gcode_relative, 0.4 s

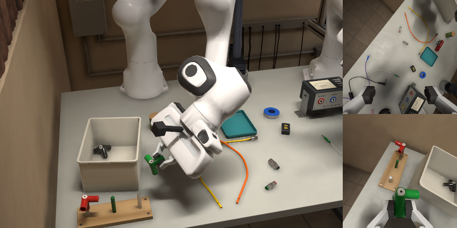R 641 -285 130, 25 -72 -65, -86 -47 20, 15. L 520 221 300, 5 -43 -90, -64 -70 30, 80. Camera 1402 -259 759, -84 0 -55, 1 100 -1

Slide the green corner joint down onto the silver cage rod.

T1 G91 G1 X14.7 Y-25.4 Z-14.6 A-10.4 B-1.9 C3.8 S0.0
T2 G91 G1 X0.0 Y-0.1 Z0.0
